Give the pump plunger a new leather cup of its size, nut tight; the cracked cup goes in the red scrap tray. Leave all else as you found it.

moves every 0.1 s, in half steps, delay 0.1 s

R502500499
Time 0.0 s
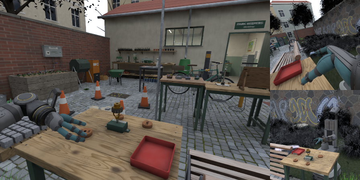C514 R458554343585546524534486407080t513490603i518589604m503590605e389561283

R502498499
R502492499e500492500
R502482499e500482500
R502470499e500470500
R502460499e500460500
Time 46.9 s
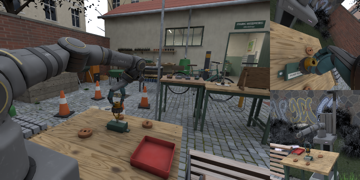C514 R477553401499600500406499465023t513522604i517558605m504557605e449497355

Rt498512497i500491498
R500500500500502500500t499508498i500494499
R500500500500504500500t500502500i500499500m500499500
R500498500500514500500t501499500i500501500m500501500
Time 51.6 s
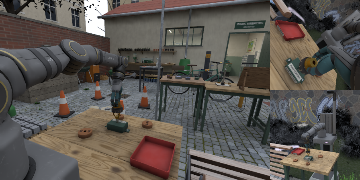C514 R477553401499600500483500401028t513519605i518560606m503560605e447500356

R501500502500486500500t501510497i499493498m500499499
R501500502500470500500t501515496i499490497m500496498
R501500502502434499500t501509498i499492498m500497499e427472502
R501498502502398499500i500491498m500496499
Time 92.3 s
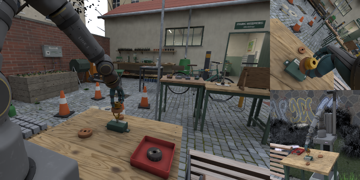C514 R477553400499600499538501592047t513509604i518569605m504569605e436456326

R501496504504384501500e501544563
R501496502504372501500e501566582
R500496500504362499500e502588597
R499498498504358499500e508608601
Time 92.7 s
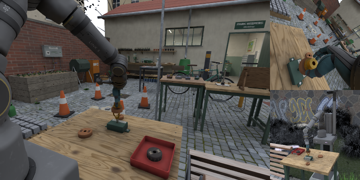C514 R477553401499600499481500598047t513509604i518569605m504569605e437461334

R499498496502358499500e513622597
R496500495501358502500e526624580
R495502493499358503500
R495502493499356503500
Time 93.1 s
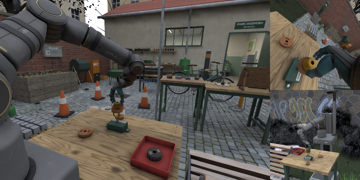C514 R477552401501600501418500558047t513509604i518569605m504569605e438478349

R500502494499358503500
R502500495499378503500
R503500497500420500500
R502498499500458500500
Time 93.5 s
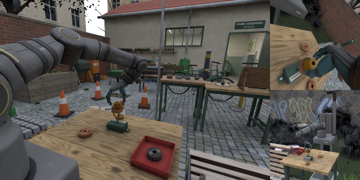C514 R477553400500600500401500485047t513509604i518569605m504569605e447493354

hold
hold
hold
hold
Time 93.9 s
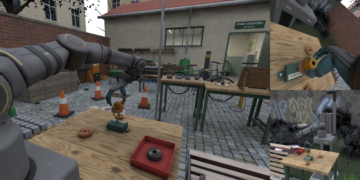C514 R477553400500600500406500467047t513509604i518569605m504569605e449495355

R500500500500502500500t500505500i500495500m500496500
Rt500511500i500489500m500490500
Rt500512500i500488500m500489500
R502498499500502500500t500505500i500495500m500495500
R502498499500504500500t500504499i500498500
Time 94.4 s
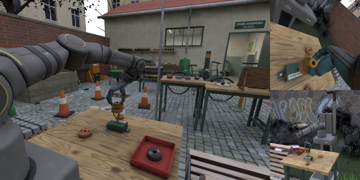C514 R477553400500600500405500468030t513518604i518560605m504561605e449495355

R502498499500506500500t501510498i500495499m500499500
R502498499500514500500t501516496i500490498m500497499
R500498500500528500500
R499498498500564500500t502516496i499488497m500494499
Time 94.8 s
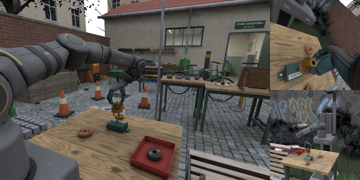C514 R477553401500600500404500471025t513521604i518558605m504559605e449495355

R499498498500600500500t502516496
R499498498500626500500
R499500498501638502500
R499500498501642502500
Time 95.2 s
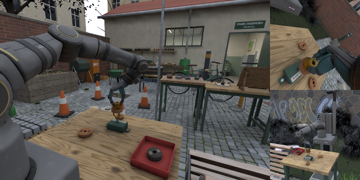C514 R477553401500600500401500514023t511521604i518557605m503557605e444488353

R499500498499644503500t504517495m500497499e410438468
R500500500499644503500
R498500501498646501500
R498500501498646501500
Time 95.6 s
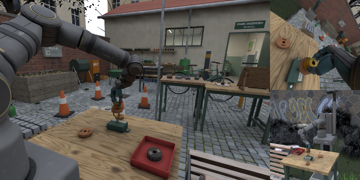C514 R477553401500600500440500580023t511521604i517557605m503556605e431478349

R497500499498644501500
R499500498500644500500
R500500500500642500500
R500500500499636498500e390554477
